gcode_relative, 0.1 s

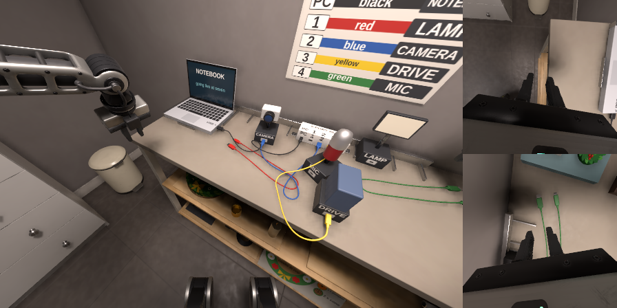R 389 -631 113, -1 -13 -99, -100 5 0, 26. L 509 310 111, 23 26 -94, 75 -67 0, 26. Base. Head 0 46. Camera 121 0 422, 70 0 -72, 0 -100 0

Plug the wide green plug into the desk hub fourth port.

T1 G91 G1 X-3.9 Y-12.2 Z-8.7 A0.1 B0.1 C-1.6 S26.4
